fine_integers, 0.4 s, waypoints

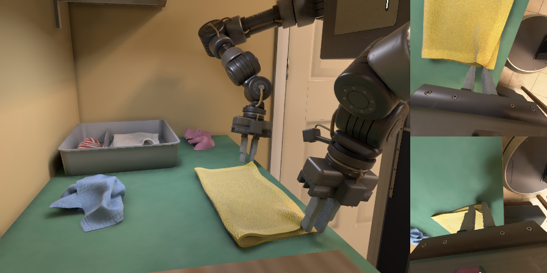R 358 -135 27, 20 23 -95, -98 1 -20, 16. L 350 239 28, 21 -24 -95, -98 -8 -19, 16. Base. Camera 617 674 301, -16 -96 -24, -99 16 0
35823,-13517,2703,-20219,19854,289,1626,35049,23891,2782,22333,-21123,4929,1559,0,0,0

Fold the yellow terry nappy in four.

35676,-14745,4155,-20129,19905,195,2326,35061,24794,4551,22343,-21162,5060,2359,2,-2,-4
